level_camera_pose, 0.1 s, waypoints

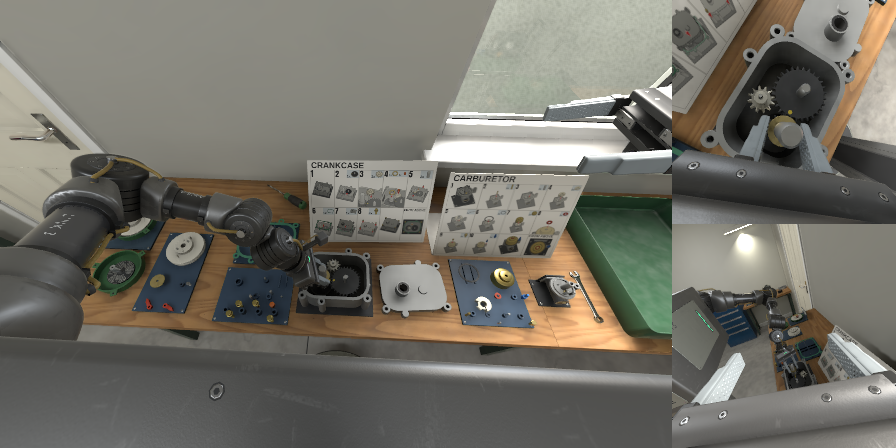R 309 202 275, -96 24 15, 18 8 98, 110. L -37 649 267, 46 88 9, 25 -3 -97, 38. Base. Head 3 56. Camera 750, 0 83 56, 100 0 0
R577550319404524515518508598110 L491662317546588509525497403038 B500500500 E500500

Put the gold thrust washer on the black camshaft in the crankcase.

L491664317546588509525497403034 E495497
